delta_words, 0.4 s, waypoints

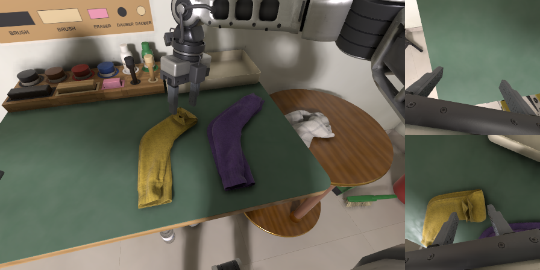R -49 317 388, -14 98 -15, 67 21 72, 57. L -378 261 161, 4 97 25, 99 0 -15, 110. Base. Head -15 48. Camera 1149, 0 74 67, 100 0 0

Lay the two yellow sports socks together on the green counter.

R left 2 down 32 near 2 tipaway 2 tipright 2 B500500500 E500500
